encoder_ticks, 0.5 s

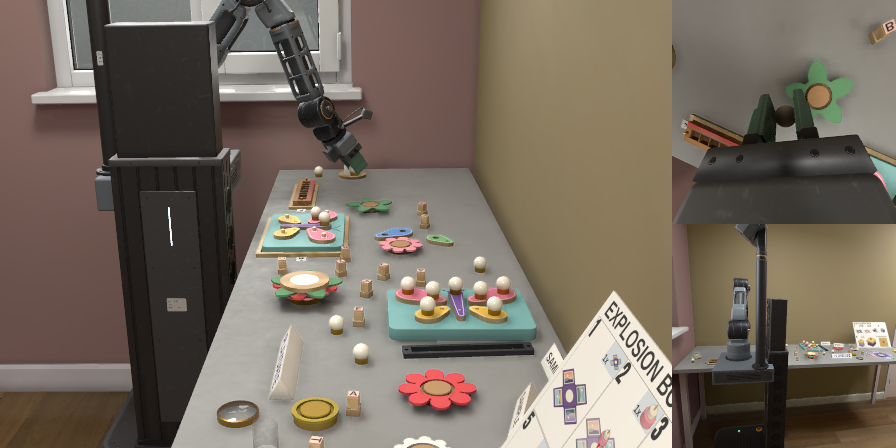R joints 93 27 133 -60 -24 -151, 103 -419 111, 33 -52 -79, -85 -52 -1, 24. Torso joints 519. Base. Camera -1972 -454 612, 95 4 -30, 4 -100 -2
3110,2358,3564,1365,1773,330,24,519,0,0,2048

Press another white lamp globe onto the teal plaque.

3353,2345,3606,1202,1707,315,15,519,0,0,2048
